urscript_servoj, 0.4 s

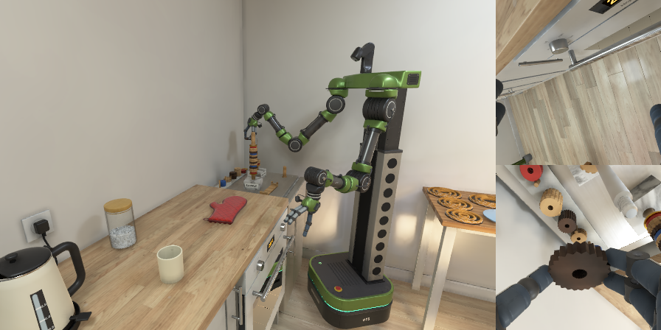R joints 29 36 106 -6 -96 -141, 626 -481 1163, 35 18 -92, -46 89 0, 43, tips 0 -30 145, 12 31 147, -12 29 146. L joints 26 14 99 0 -110 0, 583 464 936, 61 29 -74, -66 -32 -68, 126, tips 0 75 145, 12 -74 147, -12 -74 147. Torso joints 666. Base. Camera 967 1430 1513, -17 -95 -28, -98 18 -1
servoj([0.5019, 0.6230, 1.8460, -0.1081, -1.6808, -2.4650]) # right
rq_move(169) # right
set_thumb([0.000, -0.030, 0.145]) # right
set_index([0.012, 0.031, 0.147]) # right
set_middle([-0.012, 0.029, 0.146]) # right
servoj([0.4544, 0.2399, 1.7230, 0.0040, -1.9155, -0.0026]) # left
rq_move(0) # left
set_thumb([0.000, 0.075, 0.145]) # left
set_index([0.012, -0.074, 0.147]) # left
set_middle([-0.012, -0.074, 0.147]) # left
set_torso([0.666])
set_base([0.000, 0.000, 0.0000])

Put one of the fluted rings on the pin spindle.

servoj([0.5860, 0.5822, 2.0398, 0.0051, -1.8395, -2.5653]) # right
rq_move(199) # right
set_thumb([0.000, -0.021, 0.143]) # right
set_index([0.012, 0.022, 0.145]) # right
set_middle([-0.012, 0.023, 0.145]) # right
servoj([0.4540, 0.2407, 1.7215, 0.0038, -1.9152, -0.0022]) # left
set_base([0.000, 0.000, 0.0002])
